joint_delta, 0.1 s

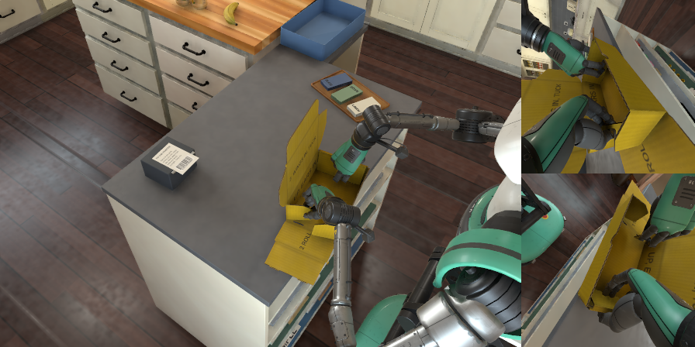R joints 46 36 -48 113 50 -94 -34, 451 -129 901, 20 -47 -86, 16 88 -45, 25, tips 16 28 123, 23 65 124, 6 71 123, -10 40 61, -21 40 56. L joints 34 45 -48 125 34 -60 -23, 466 75 901, 52 17 -84, -29 96 1, 0, tips 16 -41 124, 24 -54 126, 4 -51 124, -10 -43 56, -22 -42 51. Torso joints 276. Base. Camera 157 704 1871, 39 -52 -76, -80 -59 0

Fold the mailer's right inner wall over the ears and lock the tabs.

R534469455472456443523476t503531488i499485495m499486496r500500498l500500498 L501499500500501500500500t505467482i495521490m502509495r500501500l500500500 B500500500
